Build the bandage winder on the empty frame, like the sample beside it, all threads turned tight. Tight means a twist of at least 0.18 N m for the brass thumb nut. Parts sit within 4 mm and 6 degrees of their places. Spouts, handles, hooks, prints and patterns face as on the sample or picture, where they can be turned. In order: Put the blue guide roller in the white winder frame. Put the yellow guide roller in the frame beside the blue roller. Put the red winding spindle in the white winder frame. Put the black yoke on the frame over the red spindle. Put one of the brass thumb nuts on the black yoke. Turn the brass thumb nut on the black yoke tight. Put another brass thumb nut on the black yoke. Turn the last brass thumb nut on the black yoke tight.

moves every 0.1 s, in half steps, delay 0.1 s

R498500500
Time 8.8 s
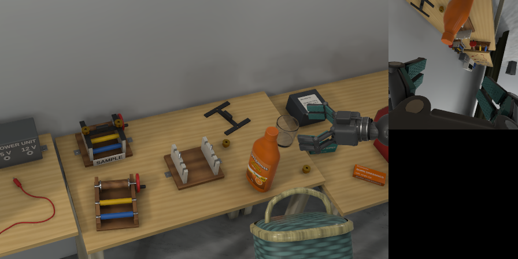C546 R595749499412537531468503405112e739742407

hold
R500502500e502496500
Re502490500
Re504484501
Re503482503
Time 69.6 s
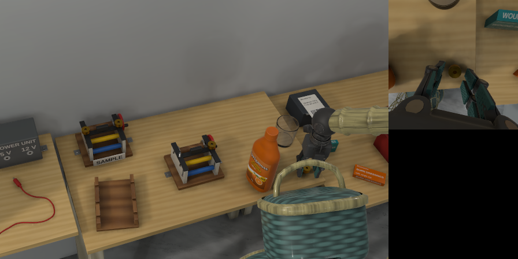C546 R621828527501600500600499502040e689699457

hold
hold
hold
R500474500500498500500
R500446500500494500500
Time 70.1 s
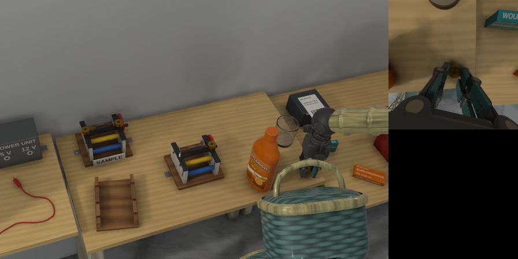C546 R621826527501600500600499502026e689698456

R498418500500490500500e515474467
R498402502500488500500e518472463
R491396514500484500500e508474471
R479404530500482500500e490480490
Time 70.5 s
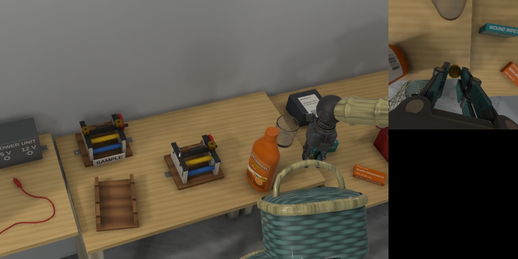C546 R621809528500600500600500510026e692692449

R461434557498482500500e466496523
R450464581500482500500e448512550
R441490592500484500500e437524564
R438502589500486500500e430528567
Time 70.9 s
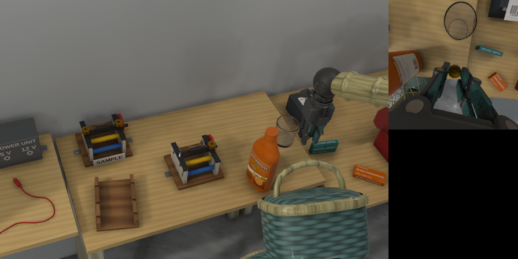C546 R612796542500600499597500524026e682694458

R428504578502484498500e425528563
R414502567504484501500e422526557
R403500549502484500500e422520549
R397496531502484500500e424514541
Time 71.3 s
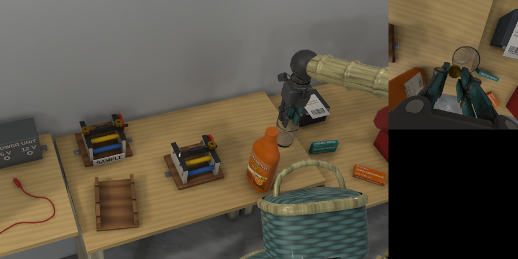C546 R596797558500600499594500535026e665700471

R391494513502486500500e425508533
R390494497502486500500e429504524
R392496479502484500500e435498517
R397498467500484500500e443494508
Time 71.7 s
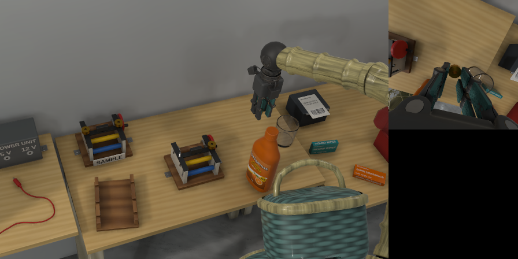C546 R572796559501600500589499545026e649700476

R402496452500486500500e448490505
R408498443500486500500
R414498436500486502500
R414502432500486502500e460486495
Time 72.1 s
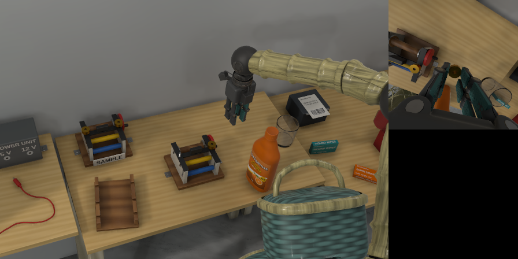C546 R551795548501600500583499555026e638697476

R415502430500486502500e460488497
R414500432500484500500e454488496
R414498432500484500500e450490495
R414500432500486500500e450492495
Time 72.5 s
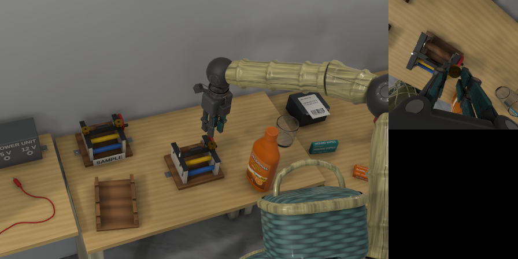C546 R532796533501600501576499564026e627694475

R420504434500486502500
R427510441498486502500
R453524461498490500500
R479532483500494500500
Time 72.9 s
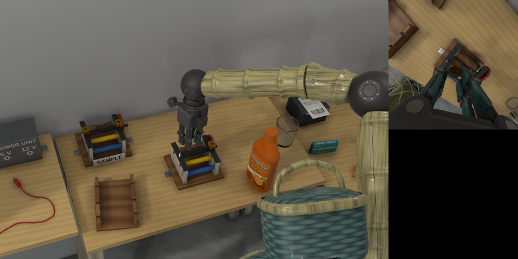C546 R516797520501600500569499572026e616694475

R495522497
R500508500
hold
hold
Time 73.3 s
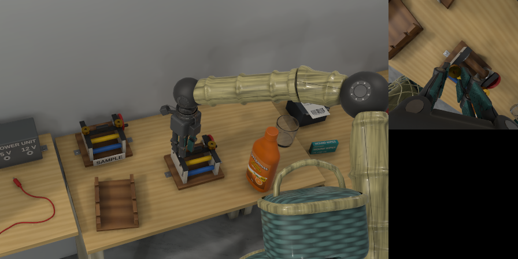C546 R514801519500600500568500573026e616695475

hold
R502504500
R502508498
R502510498500500502500e507510508
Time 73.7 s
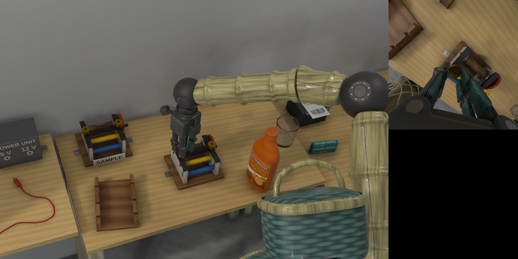C546 R514802519500600500568500573026e616695476

R500508500
R500508500
R500508500
R500508498
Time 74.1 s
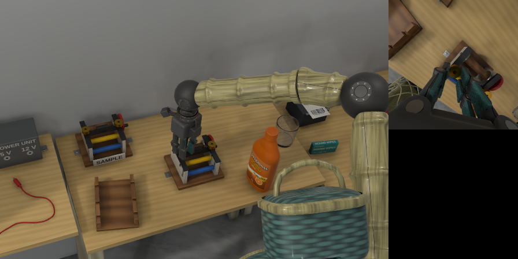C546 R515804519500600500568500573026e616697477

R500510500
R500510500
R500508500
R500504498500504500500
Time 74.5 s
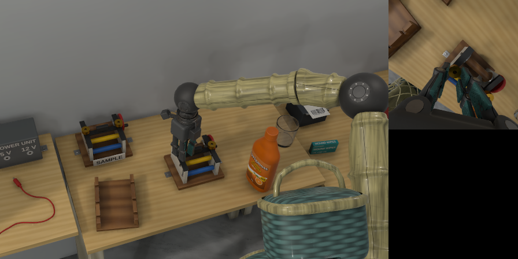C546 R515806519500600500568500573026e616697477

R498502498500518500500
R498502498500532500500e488488491
R497502497500536500500
R497502497500538500500
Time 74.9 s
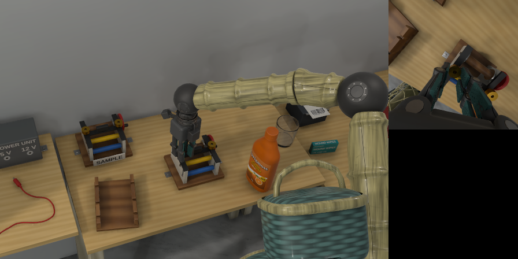C546 R514807518500600500579500561026e613695475

R497502497500538500500e484486488
R496502499500532500510
R498502500500518500500
hold
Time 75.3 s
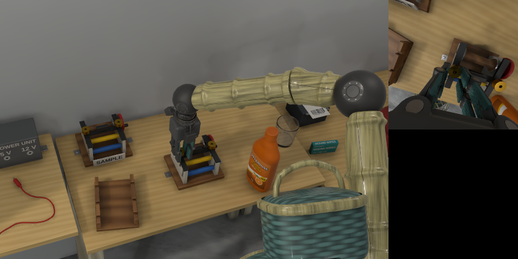C546 R514807518500600500592500540032e610692473

hold
hold
R500500500500500500492
R500500500
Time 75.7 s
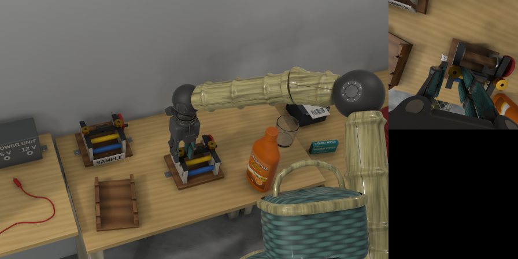C546 R514807518500600500592500539028e610692473

hold
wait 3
R500500498
hold
hold
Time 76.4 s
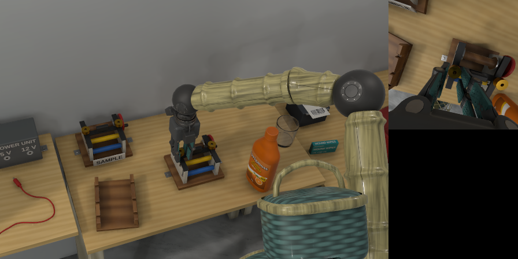C546 R514807518500600500592500539028e610692473

R498498520498500500500
R495498542
R489498551
R486500546500500498500e482526515
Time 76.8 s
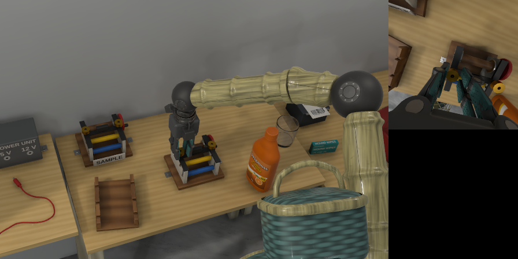C546 R512807523500600499592501539029e608696475

R486500526e482518508
R487500503e486502499
R497500469e500484490
R512498445e516468483
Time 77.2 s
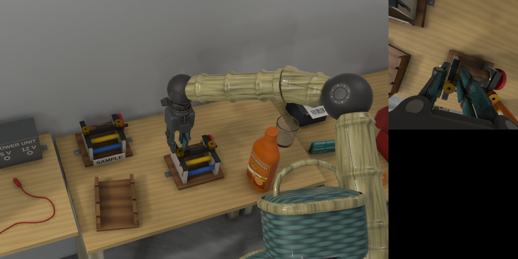C546 R510807527501600499592500539029e607697476

R521498431e525464479
R522498435e525466479
R521498461e521480488
R516498493e518496500
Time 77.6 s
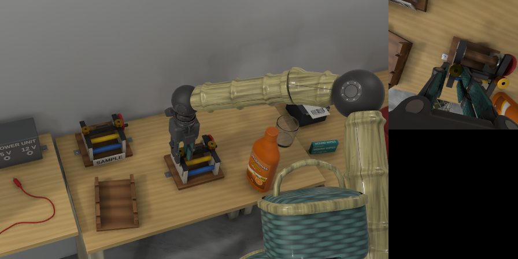C546 R515807514501600500592499539028e611690472

R502500529e504516511
R486502554e486530519
R479502569e477536522
R480502565e473534519
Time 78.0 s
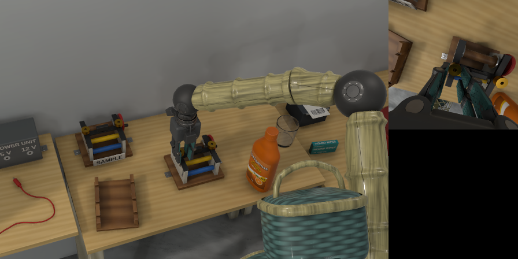C546 R513807521500600499592500540028e609696475

R482502537
R484502507
R498502471
R514500446
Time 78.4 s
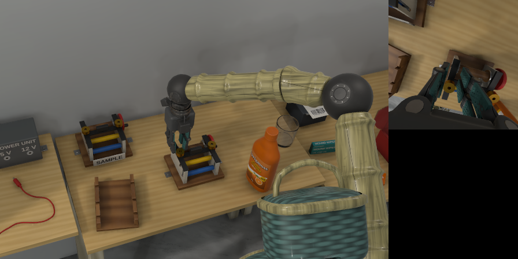C546 R510807527501600499592500539028e606697476

R521498431e525464479
R522498435e528470484
R521498461
R516498493
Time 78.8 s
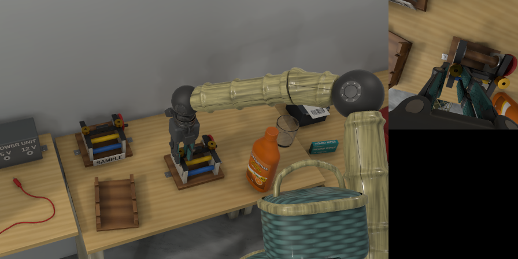C546 R515807514501600500592499539028e611690472

R501500531
R486502556
R479502567e479536522
R480502565e477538522
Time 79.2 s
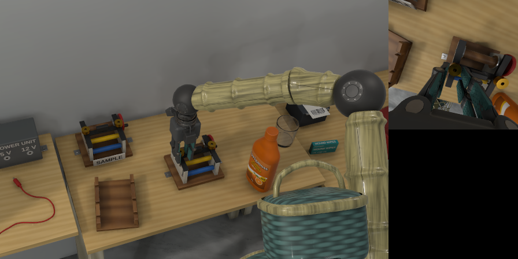C546 R513807521501600499592500540028e609696475

R481502539
R484502507
R499500469
R514498444
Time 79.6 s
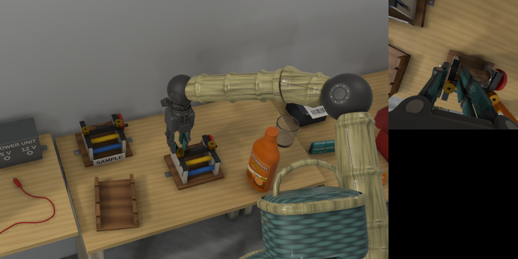C546 R510808527501600499592500539028e606697476

R521498431e525464479
R520498435e526470483
R519498461
R516498493
